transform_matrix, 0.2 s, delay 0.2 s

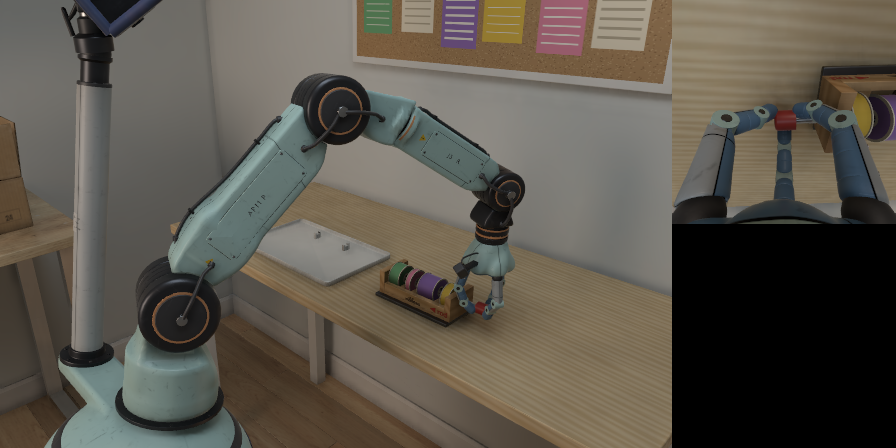R 490 -206 46, 0 3 -100, 51 86 3, 20, tips 0 -17 145, 17 10 145, -15 9 146. Base. Camera -387 -740 629, 63 68 -37, 73 -68 -2
matrix: -0.863 0.506 0.002 0.490 0.505 0.862 0.029 -0.206 0.013 0.026 -1.000 0.046; gripper: 0.020; thumb: 0.000 -0.017 0.145; index: 0.017 0.010 0.145; middle: -0.015 0.009 0.146
base: 0.000 0.000 0.000

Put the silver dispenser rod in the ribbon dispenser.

matrix: -0.863 0.506 0.002 0.490 0.505 0.862 0.030 -0.206 0.013 0.027 -1.000 0.046; gripper: 0.027; thumb: 0.000 -0.022 0.146; index: 0.021 0.012 0.146; middle: -0.019 0.011 0.146
